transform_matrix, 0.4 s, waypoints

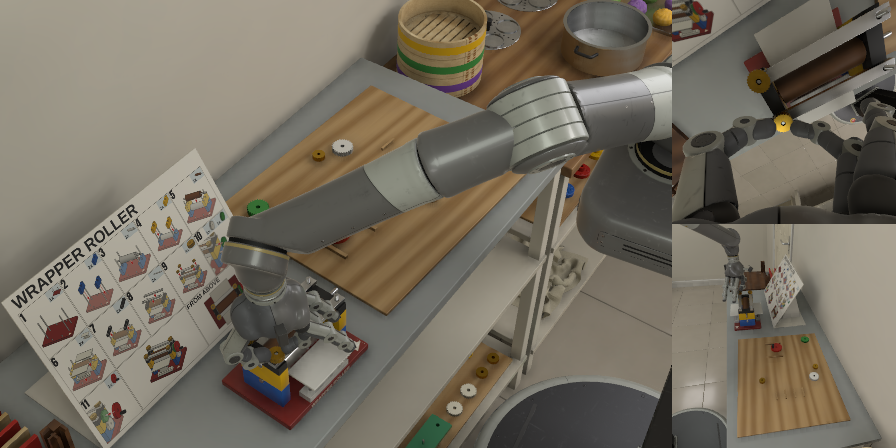R 502 481 142, 3 -11 -99, -64 -76 7, 17, tips 0 -22 158, 30 105 171, 0 18 161, -30 106 170. Base. Camera -48 1265 1397, 34 -61 -71, -88 -47 -2
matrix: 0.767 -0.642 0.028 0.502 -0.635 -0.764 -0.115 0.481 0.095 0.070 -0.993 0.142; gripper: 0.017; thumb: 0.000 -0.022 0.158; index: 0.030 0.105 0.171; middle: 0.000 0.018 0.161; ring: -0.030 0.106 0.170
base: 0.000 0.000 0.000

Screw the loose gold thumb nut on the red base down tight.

matrix: 0.585 -0.811 0.022 0.500 -0.804 -0.583 -0.116 0.481 0.107 0.050 -0.993 0.140; gripper: 0.001; thumb: 0.000 -0.006 0.150; index: 0.030 0.103 0.172; middle: 0.000 -0.009 0.143; ring: -0.030 0.103 0.172
